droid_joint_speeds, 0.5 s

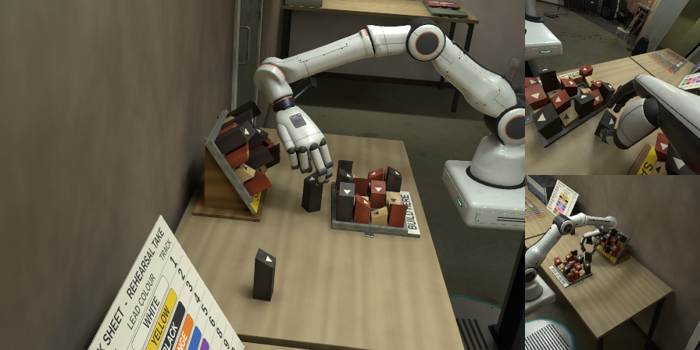R joints -2 47 66 -12 118 -154, 603 104 117, -23 -12 -97, -45 89 0, 54, tips 21 29 177, 34 104 178, 9 104 178, -14 57 94, -30 55 85. Torso joints 508. Base. Camera 724 1580 814, 1 -90 -44, -100 -4 6

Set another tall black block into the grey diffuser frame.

[0.00, 0.03, 0.02, 0.03, -0.06, 0.01, 0.71, 0.000, 0.016, 0.000, 0.000, -0.013, 0.000, 0.000, -0.016, 0.000, 0.000, 0.000, 0.000, 0.000, 0.000, 0.000, 0.000, 0.000, 0.000, 0.000]
